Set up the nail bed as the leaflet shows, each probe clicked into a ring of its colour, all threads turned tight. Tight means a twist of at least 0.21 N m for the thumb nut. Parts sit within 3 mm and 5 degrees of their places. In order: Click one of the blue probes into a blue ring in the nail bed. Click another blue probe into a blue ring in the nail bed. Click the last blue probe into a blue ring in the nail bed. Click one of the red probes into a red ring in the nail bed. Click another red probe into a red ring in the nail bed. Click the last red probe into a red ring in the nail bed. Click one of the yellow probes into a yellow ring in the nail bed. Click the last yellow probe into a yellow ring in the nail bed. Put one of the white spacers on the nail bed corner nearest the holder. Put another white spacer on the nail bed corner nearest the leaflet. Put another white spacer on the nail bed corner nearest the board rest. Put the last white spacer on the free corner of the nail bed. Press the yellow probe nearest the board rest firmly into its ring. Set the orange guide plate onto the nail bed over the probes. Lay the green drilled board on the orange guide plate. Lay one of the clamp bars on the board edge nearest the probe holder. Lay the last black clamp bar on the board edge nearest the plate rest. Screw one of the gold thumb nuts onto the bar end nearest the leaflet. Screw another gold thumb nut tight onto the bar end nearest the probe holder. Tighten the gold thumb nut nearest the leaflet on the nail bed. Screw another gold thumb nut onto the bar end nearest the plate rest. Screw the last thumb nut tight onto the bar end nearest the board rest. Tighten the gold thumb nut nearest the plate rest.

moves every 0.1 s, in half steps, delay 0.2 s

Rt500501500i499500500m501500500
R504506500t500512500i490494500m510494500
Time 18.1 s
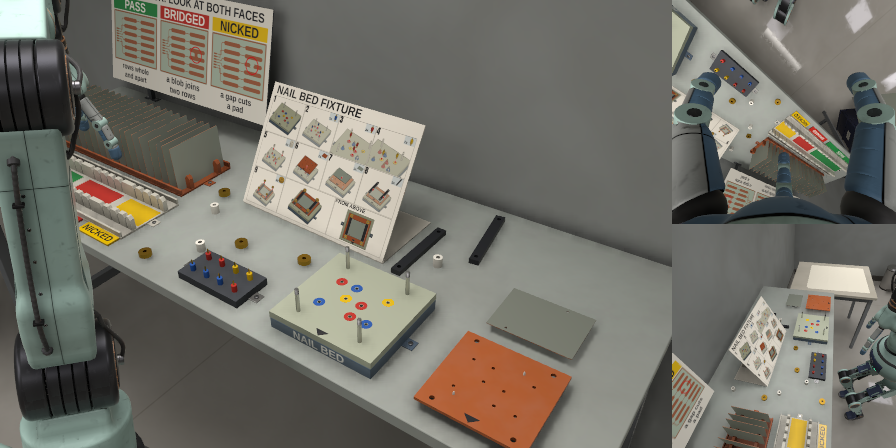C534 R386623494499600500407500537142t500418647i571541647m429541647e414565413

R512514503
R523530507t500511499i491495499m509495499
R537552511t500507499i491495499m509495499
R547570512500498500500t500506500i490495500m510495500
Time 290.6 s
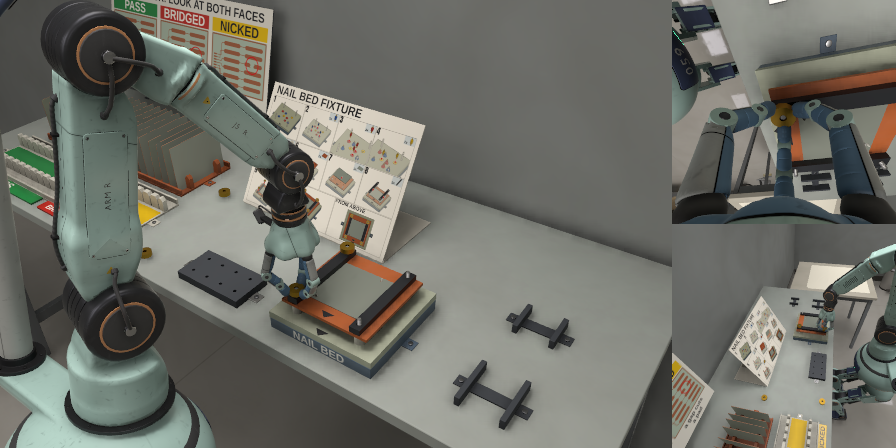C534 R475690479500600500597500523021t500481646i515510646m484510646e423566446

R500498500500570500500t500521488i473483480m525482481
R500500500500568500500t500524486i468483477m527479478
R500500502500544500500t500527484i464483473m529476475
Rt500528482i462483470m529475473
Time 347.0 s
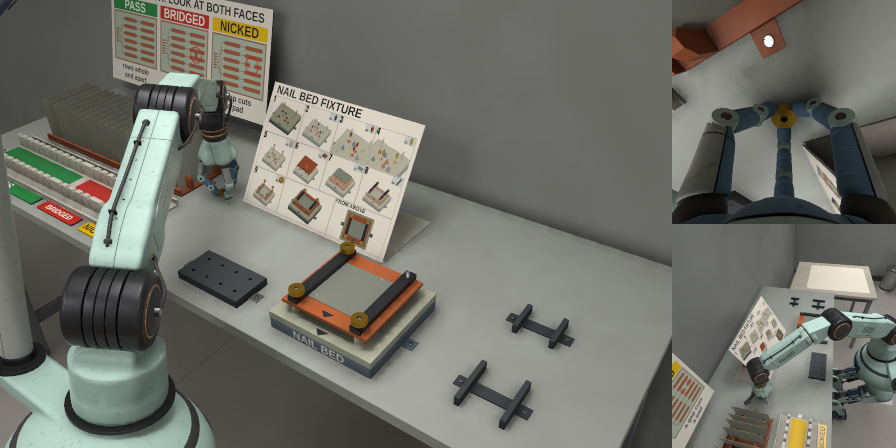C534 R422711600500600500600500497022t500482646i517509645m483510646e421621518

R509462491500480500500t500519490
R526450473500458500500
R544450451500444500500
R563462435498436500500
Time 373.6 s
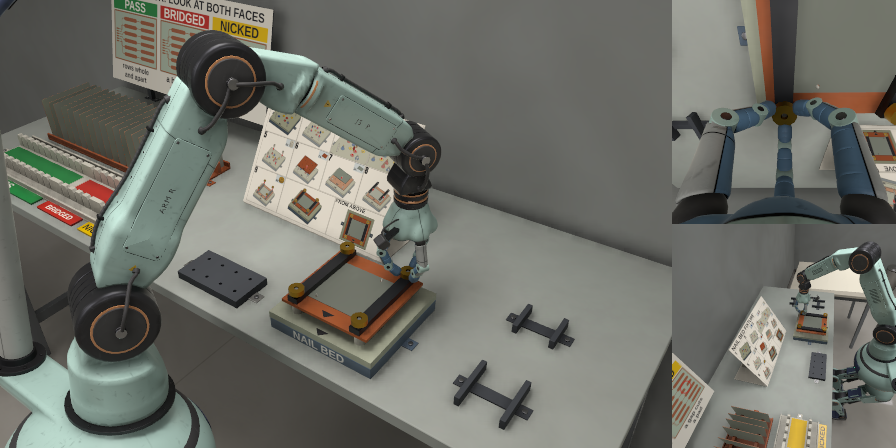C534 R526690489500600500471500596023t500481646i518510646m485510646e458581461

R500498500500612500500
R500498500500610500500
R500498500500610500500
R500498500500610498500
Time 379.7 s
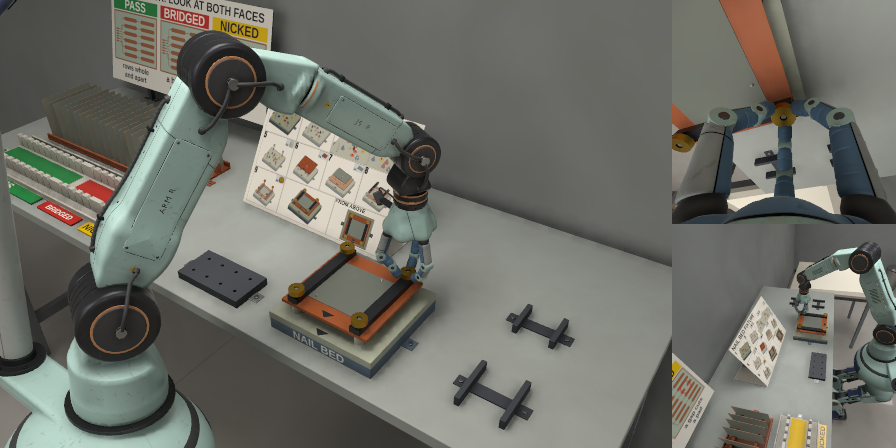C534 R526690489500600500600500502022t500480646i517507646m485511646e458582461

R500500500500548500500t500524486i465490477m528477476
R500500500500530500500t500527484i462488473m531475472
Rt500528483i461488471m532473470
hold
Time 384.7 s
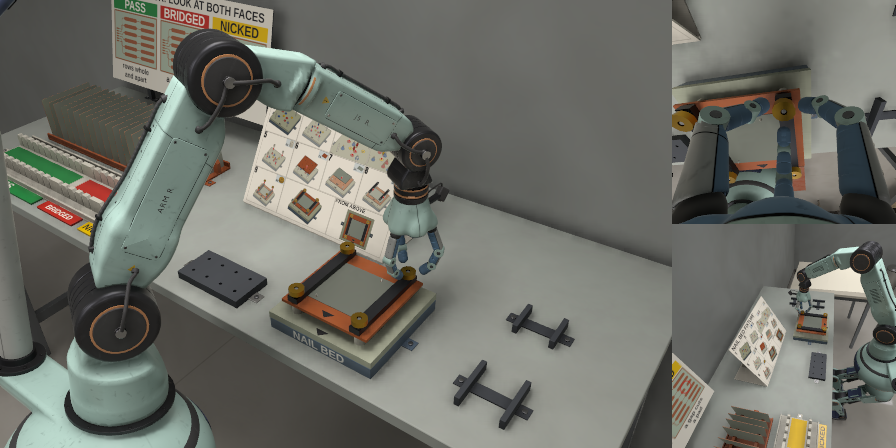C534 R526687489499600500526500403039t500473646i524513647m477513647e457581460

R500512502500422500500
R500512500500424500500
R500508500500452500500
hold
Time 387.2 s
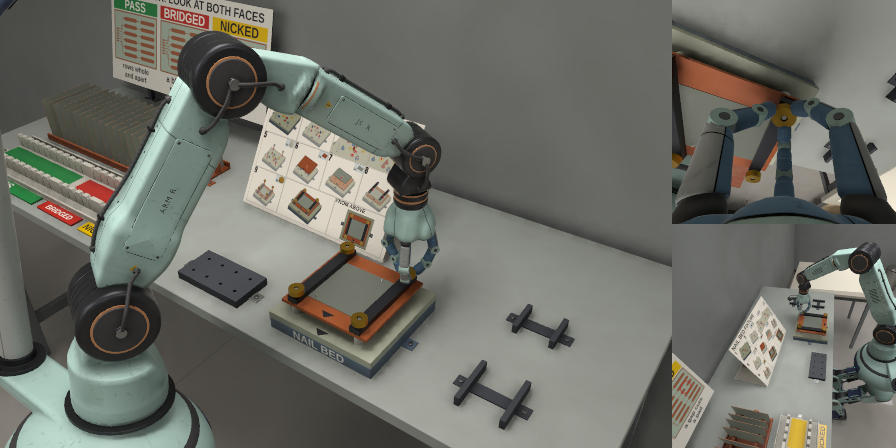C534 R526690489499600500569500427021t500482645i517507646m484511646e458582461

Rt500519490i471492483m525480481
Rt500522488i467491479m527477478
Rt500524486i464490476m530474474
Rt500527484i461488472m533473470
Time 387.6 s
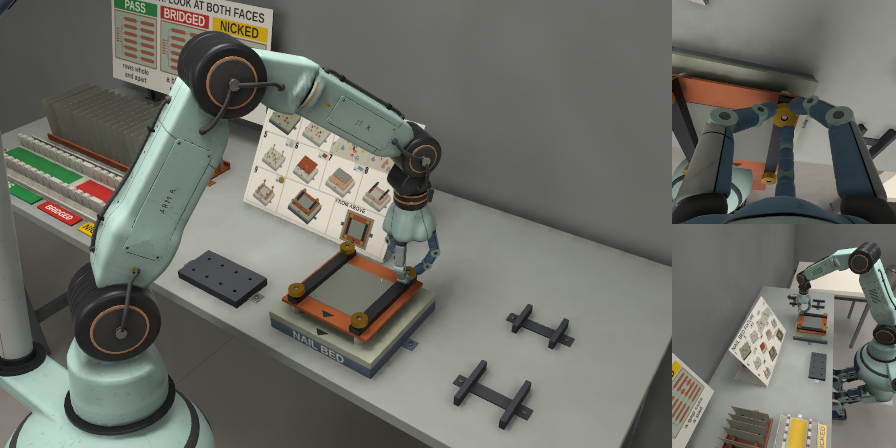C534 R526690489499600500556500417021t500482645i518505645m486513646e458582461

R500500500500510498500i461489472m533472470
R500500500500524498500
R500498500500526500500i461490472m532471470
hold
Ri460493472m531469469
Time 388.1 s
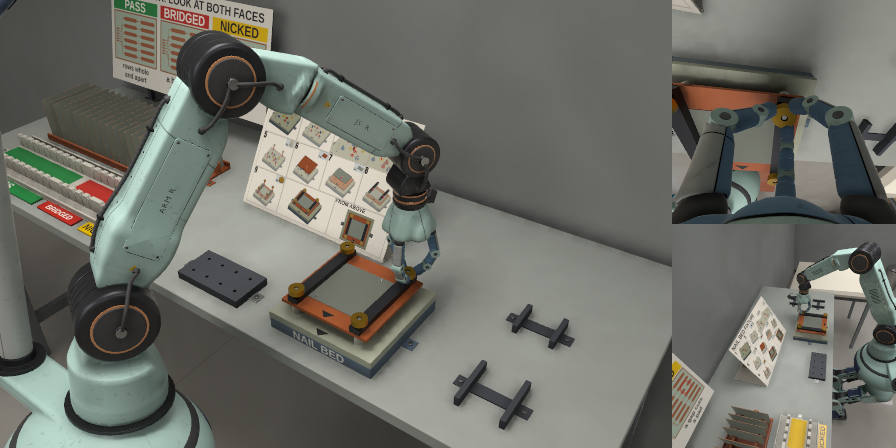C534 R526690489500600500547500412021t500482645i518504645m486513646e458582461

Rm530468470
hold
Ri459495472m529468470
hold
Rt501526484i459496472m529467470
hold
Rt501526484i458497472m529466469
hold
Rt501526484i458498472m528465469
R500498500502506500500
R500498500502520500500
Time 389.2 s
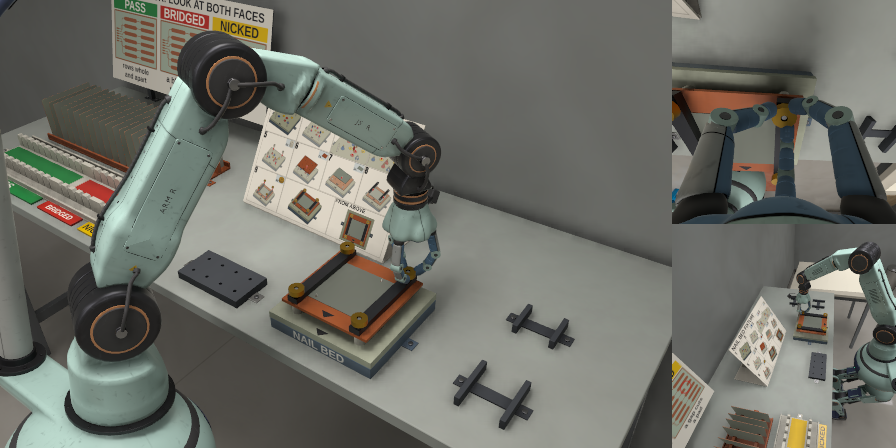C534 R526690489500600500545500411021t500482645i518505645m486513646e458582461

R500498500500530500500t501526484i458499472m528464469
R500498500500522500500
Rt501526484i457500472m527463468
Rt501526484i457501472m527462468
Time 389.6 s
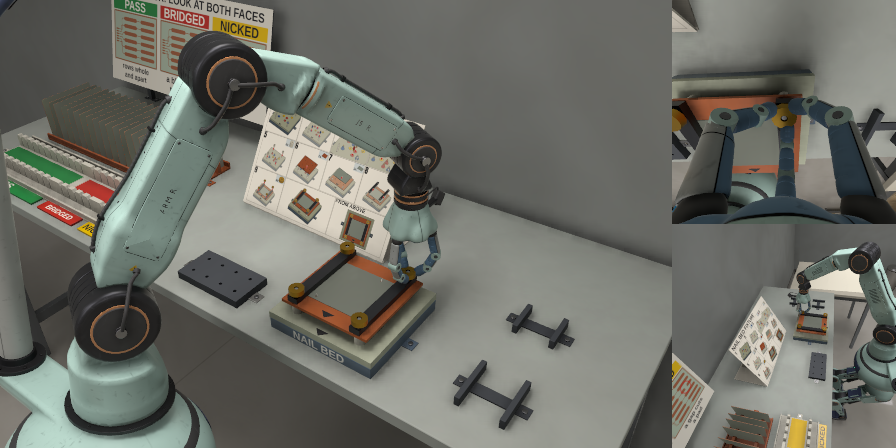C534 R526690489499600500533500406021t500482645i517504645m486513646e458582461

Rt501526484i457502472
Rt501520489i464500479m525468475
Rt500507497i487498495m510491495
Rt500499500i501500500m499500500
Rt500497500i502502500m497501500
R500498500500504500500t500495500i503504500m495501500
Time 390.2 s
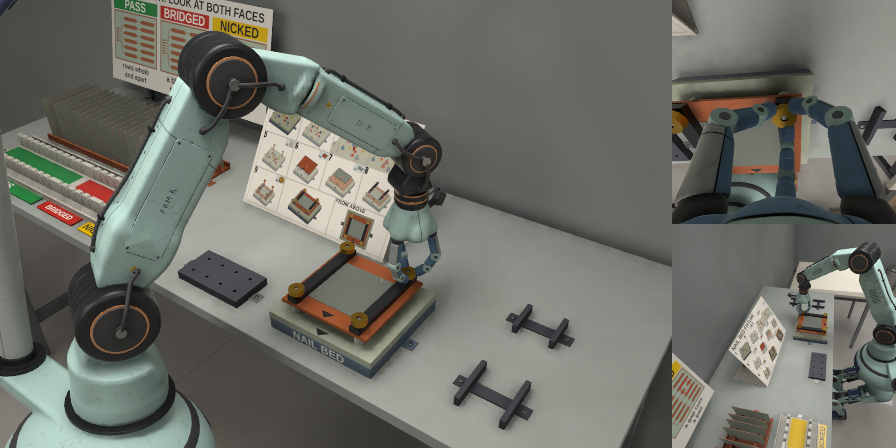C534 R526690489499600500532501405022t500482645i518504646m486515647e458582461

Rt500493500i505507500m492500499
Rt500494501i505508501m492499500
Rt500497501i502507501m495499500
Ri500504501m498499501
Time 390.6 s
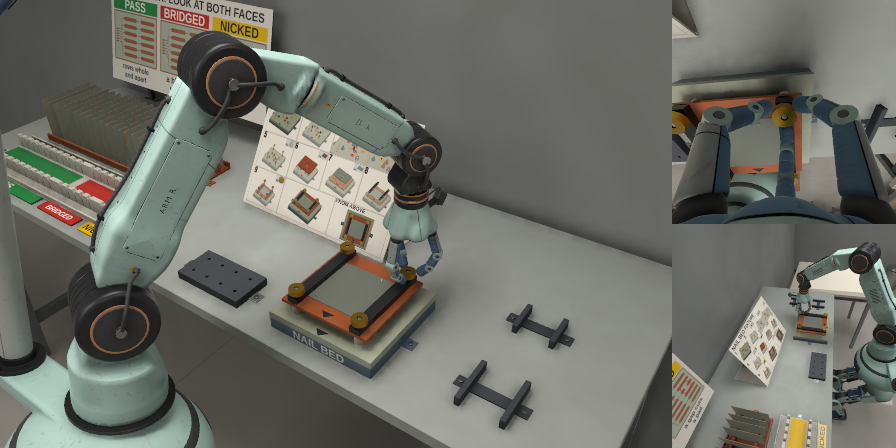C534 R526690489499600500531501405033t500475645i522508646m480515646e458582461

Rm500499500
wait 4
R500502500
hold
hold
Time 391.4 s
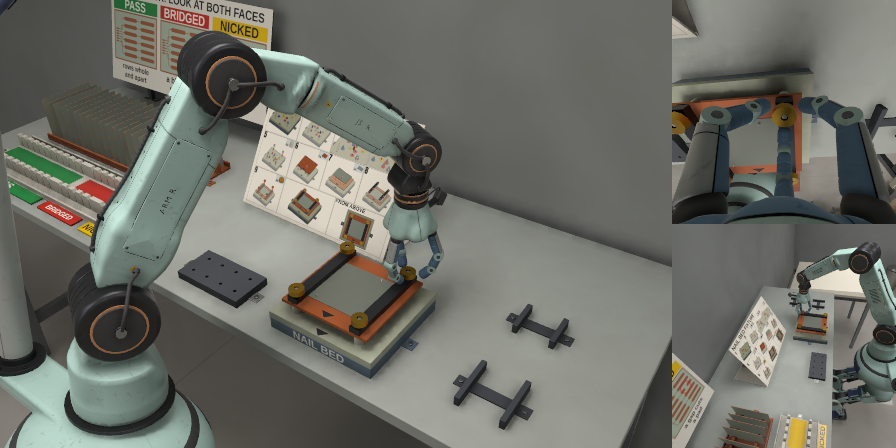C534 R526690489499600500530501405038t500474646i524514647m477514646e458582461

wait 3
R500500500500498500500
R500498500500494500500
R500488500500486500500
R499478496500476500500
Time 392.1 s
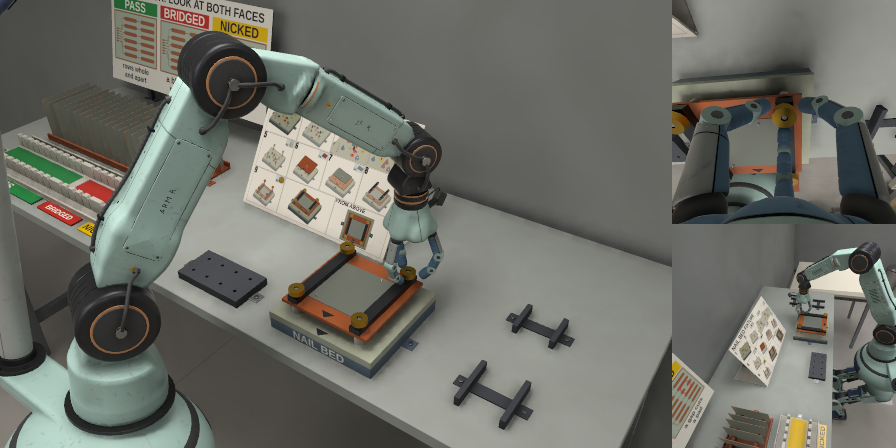C534 R526690489499600500532501405038t500474646i524514647m477514646e458582461

R486472482500470500500
R472472462500468500500
R457480442500470500500
R445492427500470500500
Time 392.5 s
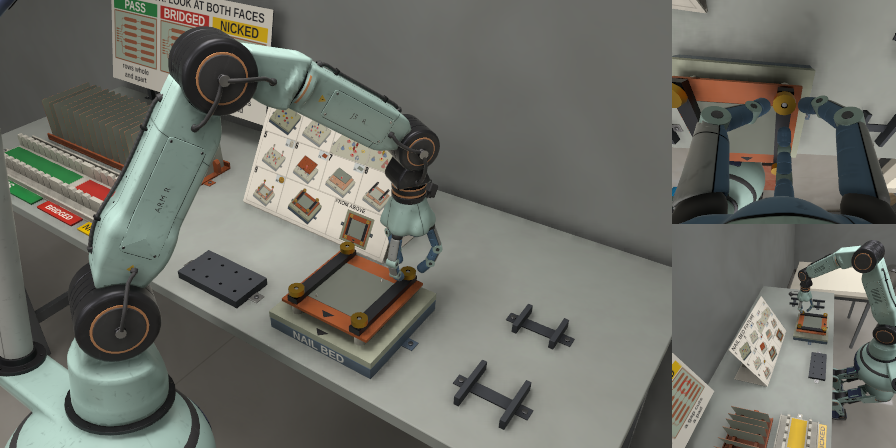C534 R524685487500600500548501413038t500474646i524514647m477514646e456580460

R439498422500470500500
R439500420500470502500
R441500420498468502500
R448504429498470500500
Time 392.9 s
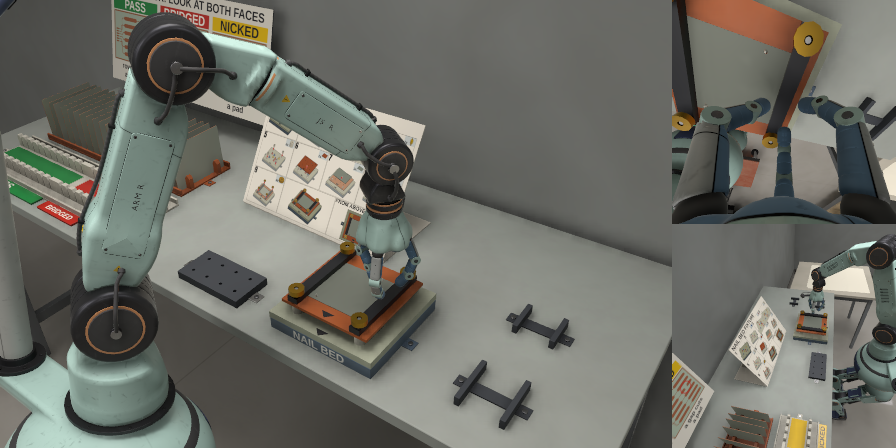C534 R512684471500600501567501426038t500474646i524514647m477514646e444573453

R466518453498470500500
R483532478498470502500
R497530494500468502500
R500520500500472502500
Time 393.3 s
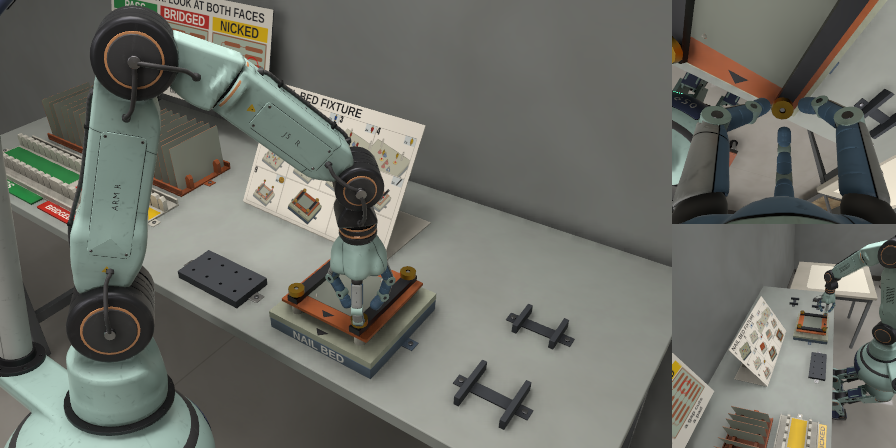C534 R503686458500600500583500444038t500474646i524514647m477514646e435569449

R500510500500482500500
hold
hold
hold
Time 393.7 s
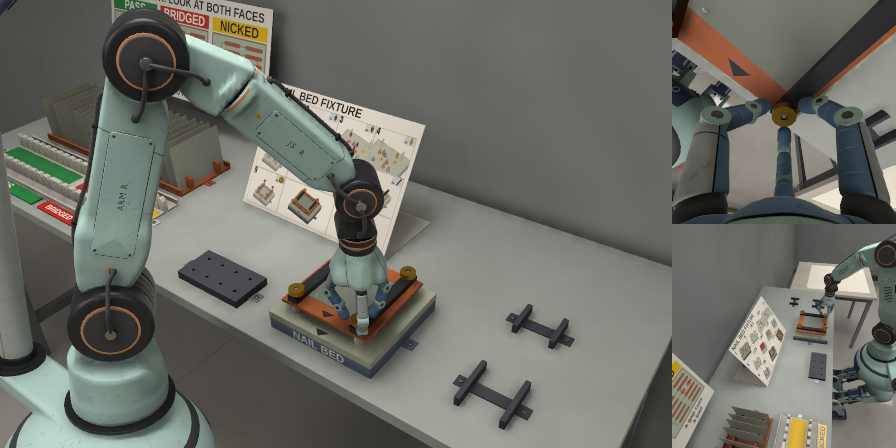C534 R503690458500600500591501458038t500474646i524514647m477514646e438570449

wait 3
Rt500504500i495497500m504497500
hold
Rt500504500
Rt500504500i495497499m504498500
Rt500504500i495497499m504498500
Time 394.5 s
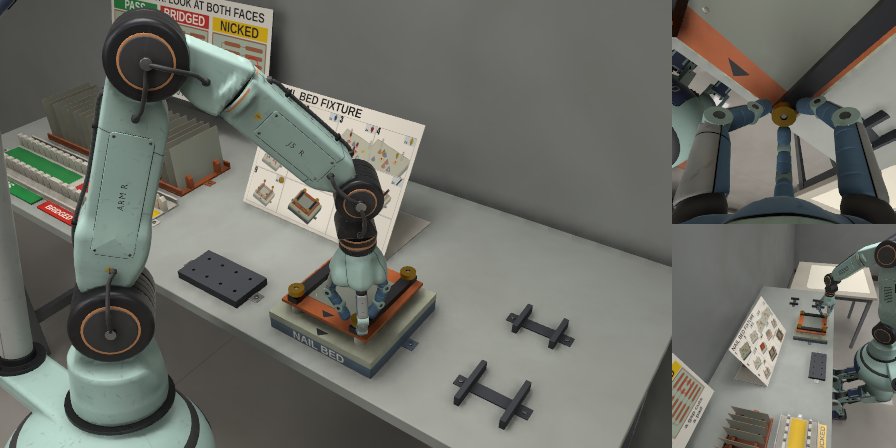C534 R503690458500600500591501458032t500476646i521512647m479512647e438570449

Rt500499500i495497500m504498500
Rt500505498i493496497m506496497
Rt500517492i479488487m521488488
Rt500528484i467481474m532482475
Rt500531481i464480470m535480471
Rt500525486i470483477m530483478
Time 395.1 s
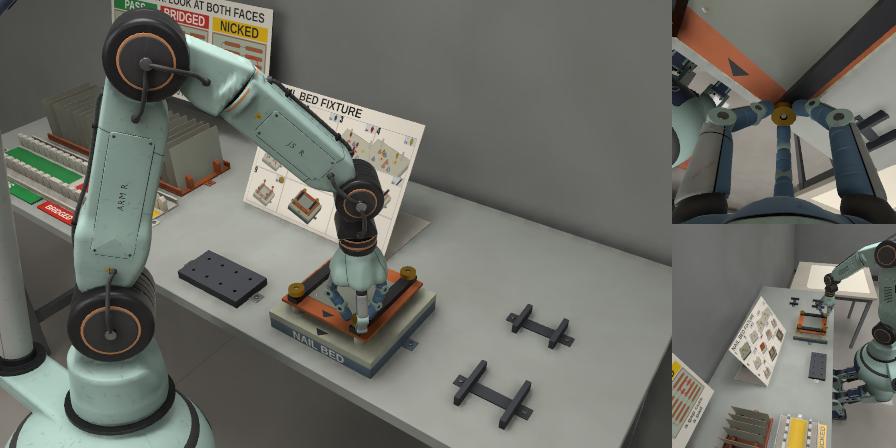C534 R503690458500600500591501458024t500479646i517509647m483509646e438570449

Rt500520489i474485482m525486483
R500498500500516500500
R500498500500542500500
R500500500500560500500
R500500500498566500500t500520490i472488482m524484483
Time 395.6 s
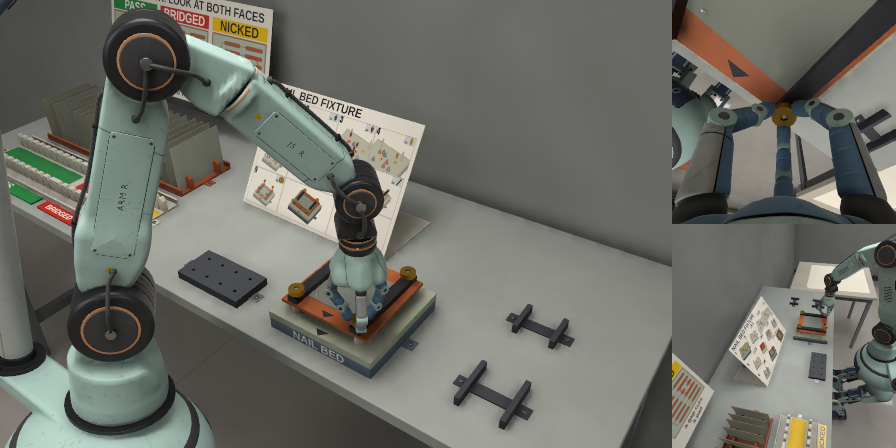C534 R503690458500600501589501454022t500481646i517509646m484510646e438570449

R500500500498568500500t500520490i470490482m523481483
R500500500500568500500t500523488i466490478m525478480
R500500500500552500500t500525486i463488474m528476476
R500500500500526500500t500527483i461488470m530474472
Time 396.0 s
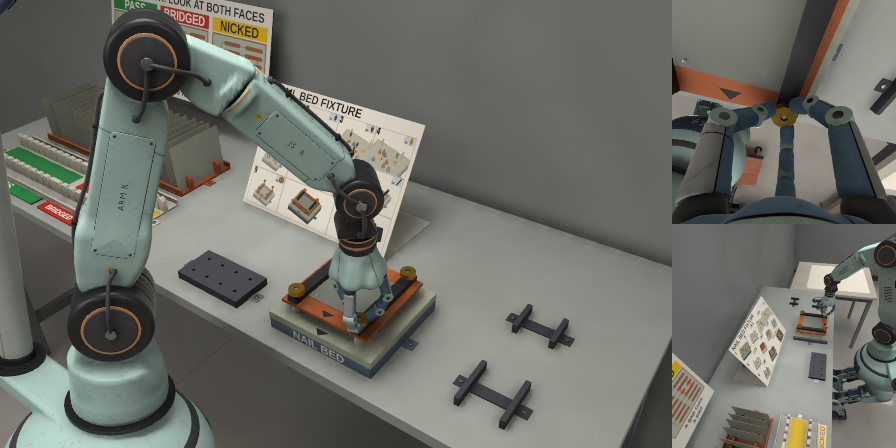C534 R503690458500600500558500418022t500481645i518505646m486513645e438570449

hold
Ri461489471m530473473
Rt500527484m530473472
R500498500500516500500
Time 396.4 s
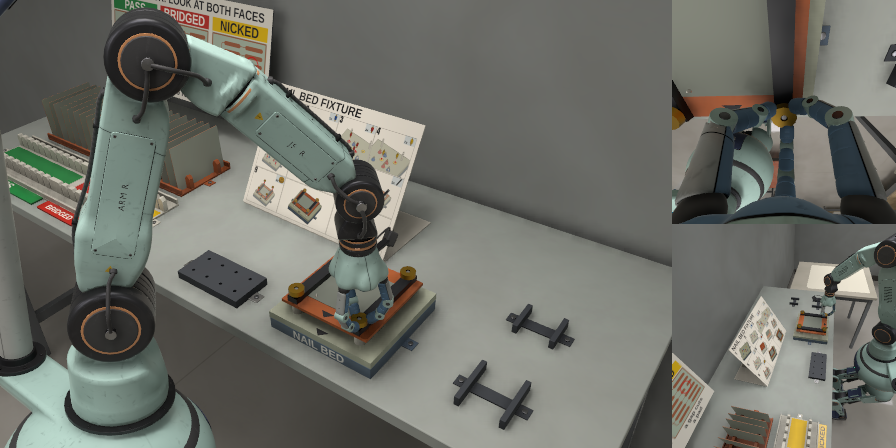C534 R503690458500600500537500407021t500482645i518505645m486513645e439570449

R500498500500546500500i460490471m529472472
R500498500500552500500
R498498500500530500500
Ri460491471m529470472
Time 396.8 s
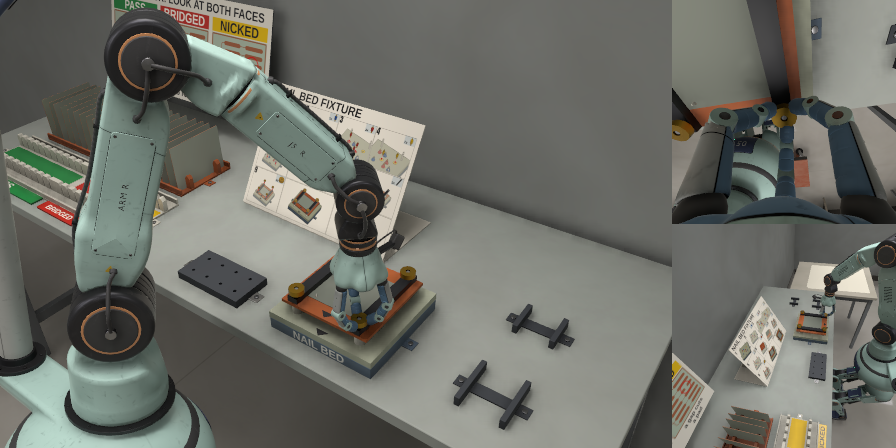C534 R503690458499600500517500401021t500482645i517505645m486513645e439570449

hold
Rt501526484i459492471m529470471
R498498500500516500500
R498498500500546500500
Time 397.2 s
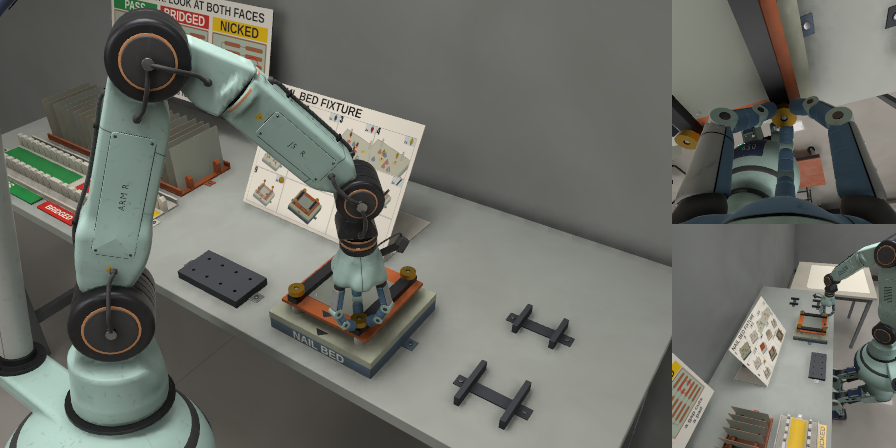C534 R503690458499600500510500400021t500482645i517505645m485512645e439570449

R498498500500552500500t501526484i459493471m528470471
R498498500500528500500
hold
hold
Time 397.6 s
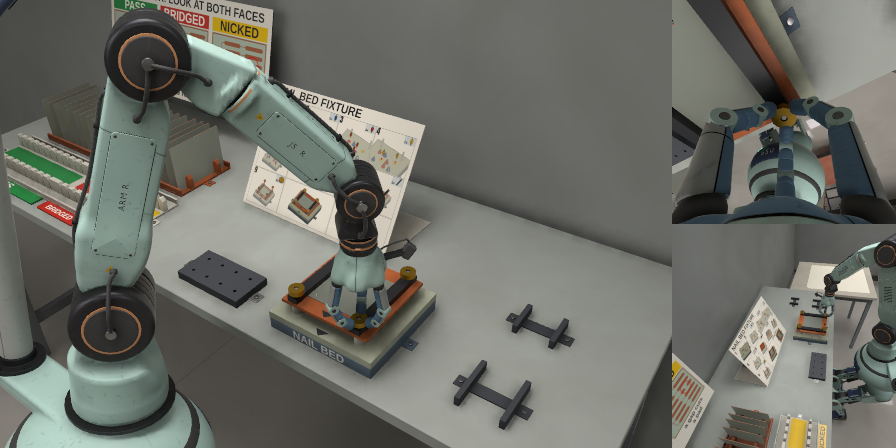C534 R503690458500600500484500401021t500482645i517506645m485512645e439570449

R498498500500526500500t501526484i458494471m528468471
R498498500500546500500
R498498500500534500500t501526485i458495471
hold
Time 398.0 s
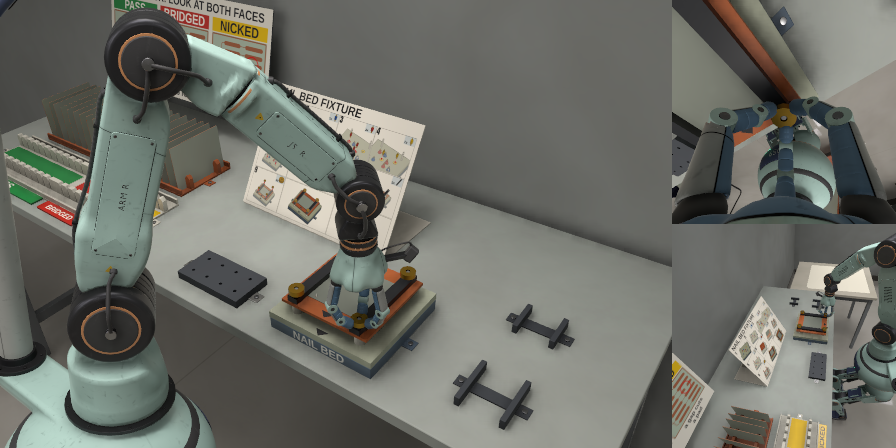C534 R503690458500600500471500404021t500482645i517506645m485512645e439570449

Rt501526485i458496471m527467471
Rt501526484i458497471
Rt501520489i465495478m525473477
Rt500507497i487499495m509491495
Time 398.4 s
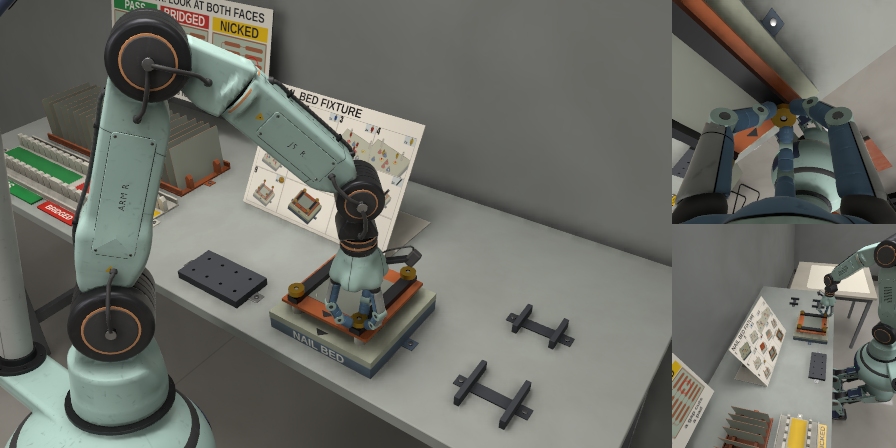C534 R503690458500600500463500407021t500482645i517506645m485512646e439570449

Rt500499500i501500500m499500500
Rt500497500i502502500m497501500
Rt500495500i503503500m495501500
Rm496501500
Rt500498500
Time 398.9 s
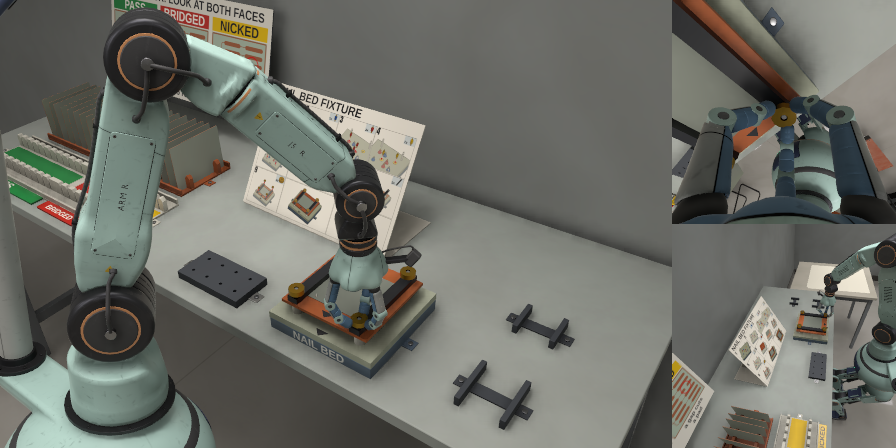C534 R503690458500600500462500407026t500480645i520505646m484514646e438570449

Rt500501500
Rt500501500
Rt500499500i502503500m499500500
Rt500497501i502504501m498499501
Ri502504500m497499500
Rt500498501i501503500
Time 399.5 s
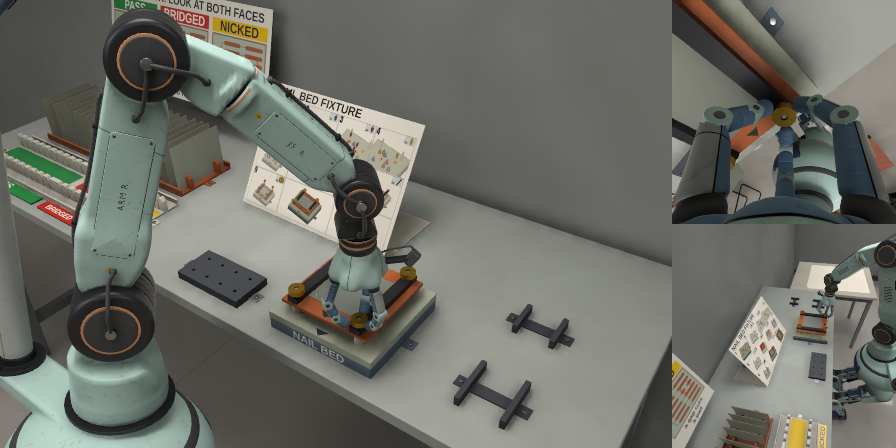C534 R503690458500600500462500408032t500477645i522508646m480515646e438570449

Ri500502500m498499500
Rt500499500
Rt500493500i505504500m494503500
Rt500483500i514509500m486508500
hold
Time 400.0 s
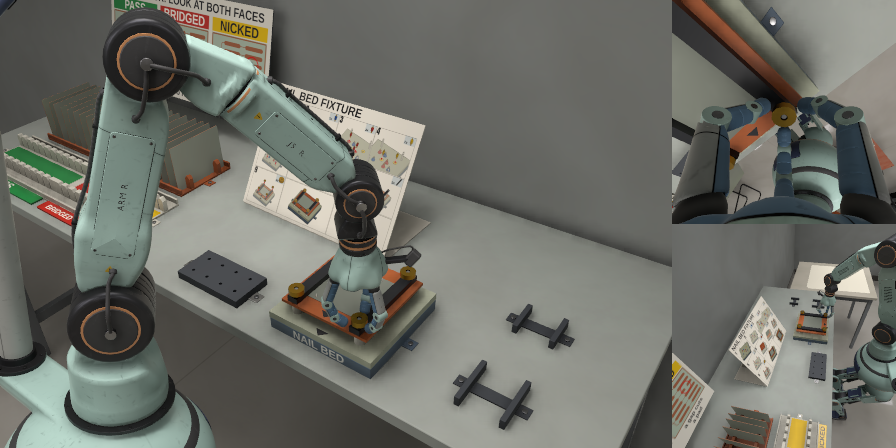C534 R503690458500600500462500408037t500474646i523513646m477513646e438570449

hold
hold
hold
hold
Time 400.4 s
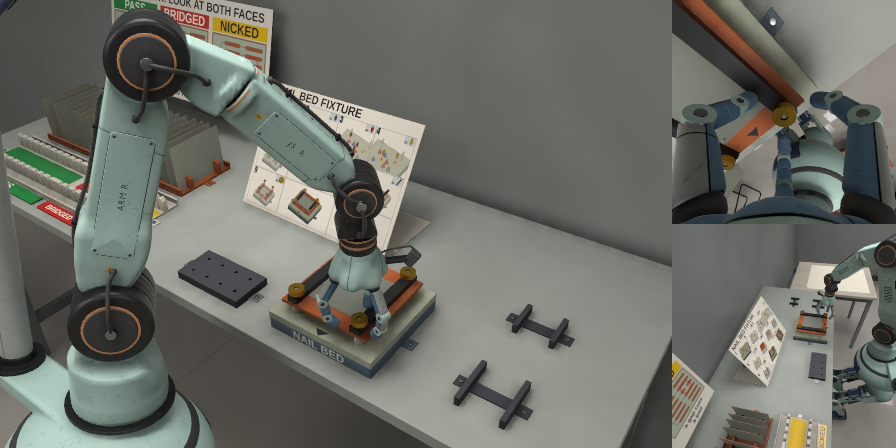C534 R503690458500600500462500408068t500458646i536521646m464521646e438570449

R500496500
R500486500
R500466500
R498444498
R488426484
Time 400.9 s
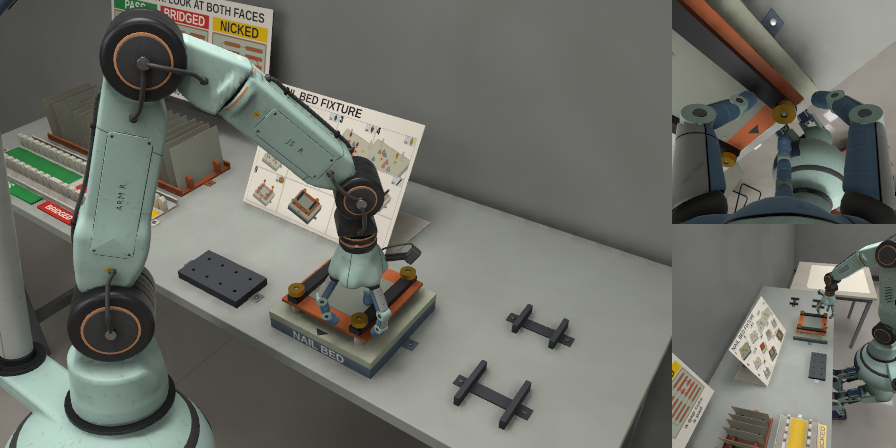C534 R503688458499600500462500408070t500457646i537522646m463521646e437569449

R479416471
R472422462
R471434460
R477456471
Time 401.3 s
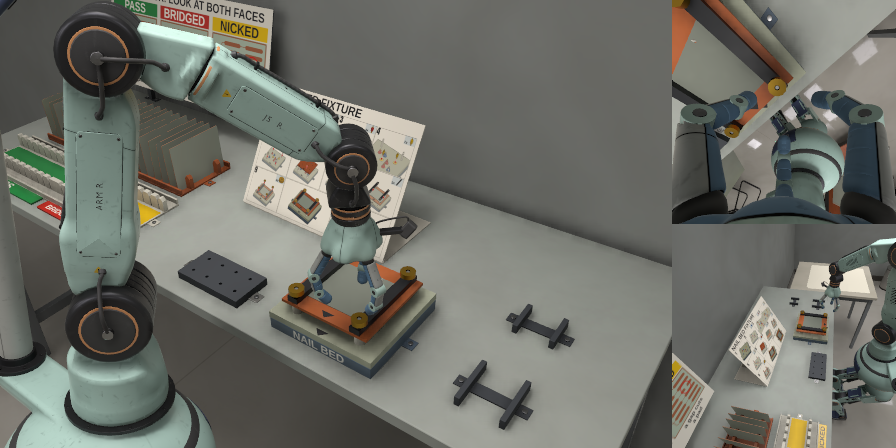C534 R500672454500600501462501407070t500457646i537522646m463521646e426566446

R486472482
R493486491
hold
hold
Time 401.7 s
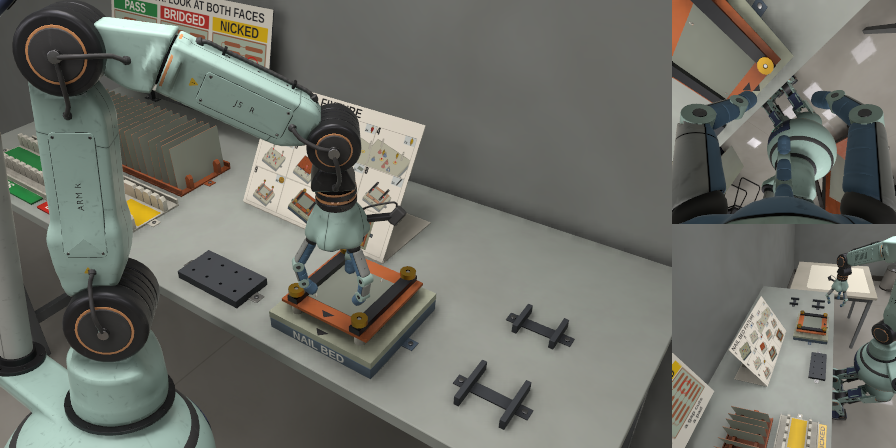C534 R495663448500600501462501407070t500457646i537522646m463521646e416565445

hold
hold
hold
hold
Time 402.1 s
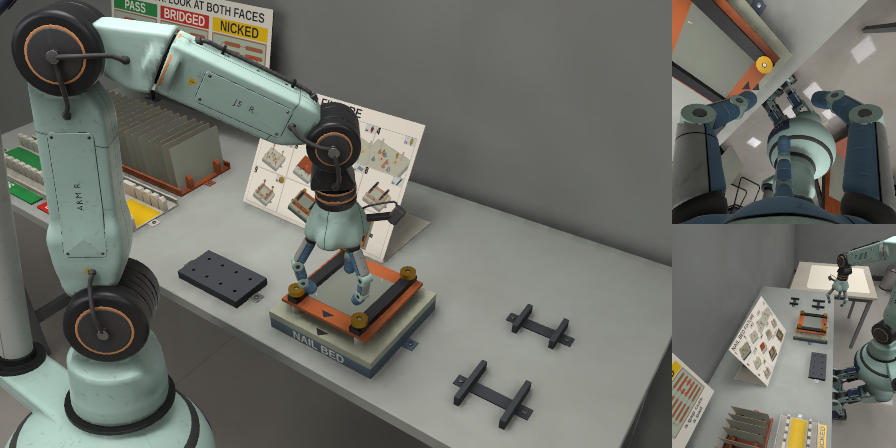C534 R495663448500600501462500407070t500457646i537522646m463521646e415565445

hold
hold
hold
hold
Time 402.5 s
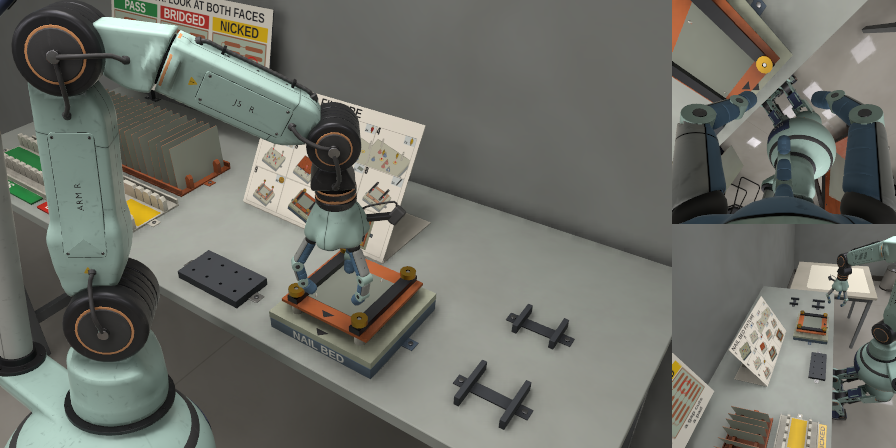C534 R495663448500600500462500407070t500457646i537522646m463521646e415565445

hold
hold
hold
hold
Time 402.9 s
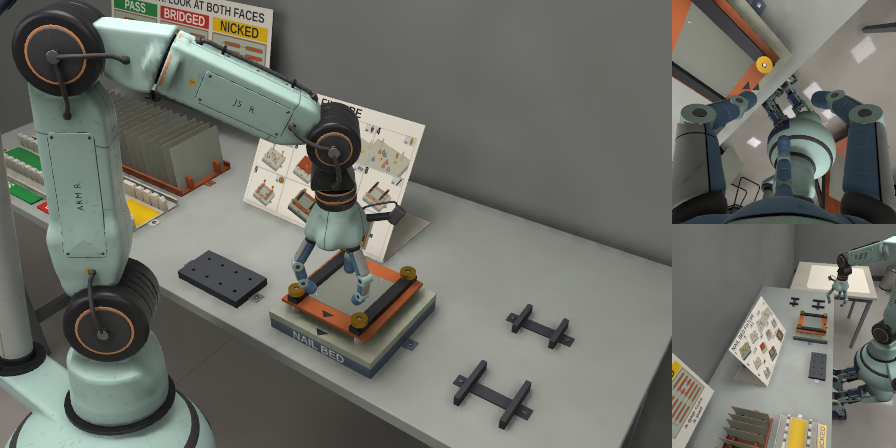C534 R495663448500600500462500407070t500457646i537522646m463521646e415565445

done
